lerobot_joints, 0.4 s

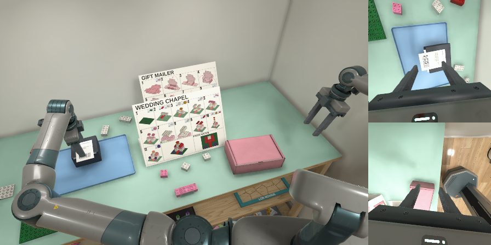R joints 112 38 -107 84 120 -82 -66, 657 -207 212, -8 25 -97, -95 -30 0, 62. L joints 96 89 -86 81 85 -89 -71, 486 772 148, 18 9 -98, 87 45 21, 80. Torso joints 602. Base. Camera -167 222 987, 71 10 -70, 13 -99 -1
{"right_j1.pos": 111.6, "right_j2.pos": 38.2, "right_j3.pos": -106.6, "right_j4.pos": 83.8, "right_j5.pos": 120.5, "right_j6.pos": -82.4, "right_j7.pos": -65.6, "right_grip.pos": 49, "left_j1.pos": 96.2, "left_j2.pos": 88.8, "left_j3.pos": -85.8, "left_j4.pos": 80.7, "left_j5.pos": 84.7, "left_j6.pos": -88.8, "left_j7.pos": -71.4, "left_grip.pos": 63, "t1.pos": 602.3, "forward.pos": 0.0, "left.pos": 0.0, "turn_left.pos": 0.0}

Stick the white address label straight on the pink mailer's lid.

{"right_j1.pos": 111.6, "right_j2.pos": 38.1, "right_j3.pos": -106.6, "right_j4.pos": 83.8, "right_j5.pos": 120.5, "right_j6.pos": -82.5, "right_j7.pos": -65.5, "right_grip.pos": 49, "left_j1.pos": 93.0, "left_j2.pos": 89.1, "left_j3.pos": -87.7, "left_j4.pos": 80.9, "left_j5.pos": 84.9, "left_j6.pos": -83.7, "left_j7.pos": -70.5, "left_grip.pos": 63, "t1.pos": 602.2, "forward.pos": 0.0, "left.pos": 0.0, "turn_left.pos": 0.0}
